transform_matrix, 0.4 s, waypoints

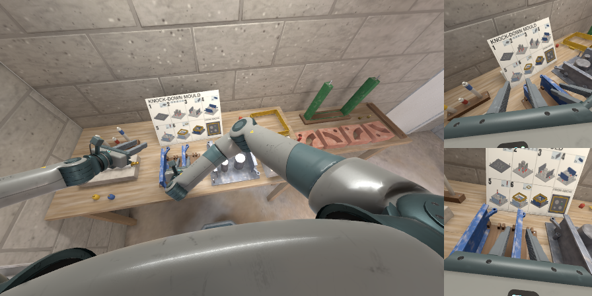R 535 140 897, 82 1 -57, 1 -100 0, 43. L 565 313 1047, 74 -35 -57, -43 -90 0, 43. Base. Head -9 57. Camera 124 -7 1617, 53 -8 -84, -15 -99 0
right matrix: 0.573 0.013 0.820 0.535 0.007 -1.000 0.012 0.140 0.820 -0.001 -0.573 0.897; gripper: 0.043
left matrix: 0.520 -0.426 0.741 0.565 -0.245 -0.905 -0.348 0.313 0.818 -0.001 -0.575 1.047; gripper: 0.043
base: 0.000 0.000 0.000
head: -0.152 0.998

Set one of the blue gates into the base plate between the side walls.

right matrix: 0.573 0.015 0.819 0.536 0.006 -1.000 0.015 0.141 0.820 -0.004 -0.573 0.895; gripper: 0.003
left matrix: 0.520 -0.426 0.741 0.565 -0.245 -0.905 -0.348 0.313 0.819 -0.001 -0.574 1.047
head: -0.150 0.997
